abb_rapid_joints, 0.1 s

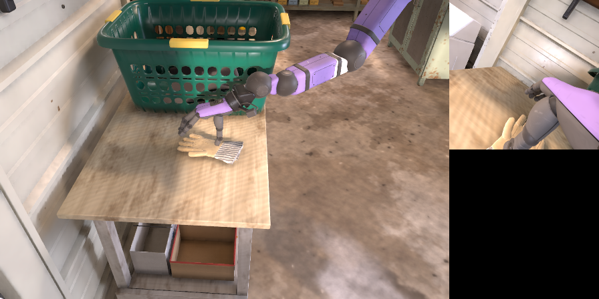R joints -42 31 61 19 -33 8, 585 441 661, 31 23 -92, 89 26 36, 93, tips 15 -10 122, 21 103 119, 4 105 123, -13 105 119, -28 102 98. Torso joints 573. Base. Camera 336 1245 1283, 16 -76 -62, -98 -21 0
MoveAbsJ [-42.2,31.3,61.2,19.1,-33.5,7.8], vmax, fine, tool0;
g_MoveTo 93.1;
Set_thumb [14.9,-9.8,122.0];
Set_index [21.3,103.4,119.0];
Set_middle [4.0,105.1,122.9];
Set_ring [-12.5,105.4,119.4];
Set_little [-28.4,101.5,98.4];
Set_torso [573.4];
Set_base [0.0,0.0,0.0];

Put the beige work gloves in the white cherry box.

MoveAbsJ [-42.2,31.3,61.1,19.2,-33.5,7.8], vmax, fine, tool0;
Set_thumb [14.8,-9.7,122.0];
Set_index [21.3,103.4,119.1];
Set_ring [-12.6,105.3,119.5];
Set_base [-8.0,51.9,-6.1];
